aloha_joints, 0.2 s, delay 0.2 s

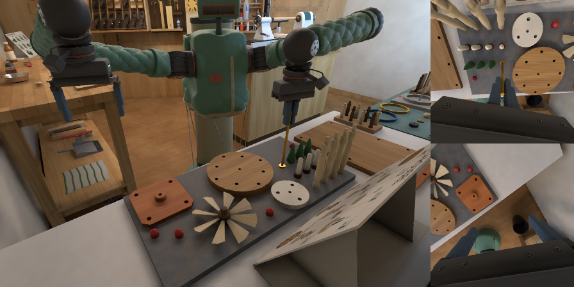R joints 117 58 -100 85 -77 104 -152, 816 -490 1071, 0 0 -100, 0 -100 0, 110. L joints 115 27 -105 92 111 -86 67, 808 33 986, 0 0 -100, 10 -100 0, 7. Torso joints 471. Camera 1395 -320 1287, -85 18 -50, 22 98 -2
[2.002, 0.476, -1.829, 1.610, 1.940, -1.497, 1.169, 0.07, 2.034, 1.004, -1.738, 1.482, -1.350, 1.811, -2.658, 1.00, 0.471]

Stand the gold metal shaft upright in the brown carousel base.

[2.035, 0.449, -1.810, 1.571, 1.977, -1.537, 1.163, 0.00, 2.034, 1.006, -1.738, 1.483, -1.350, 1.811, -2.658, 1.00, 0.472]
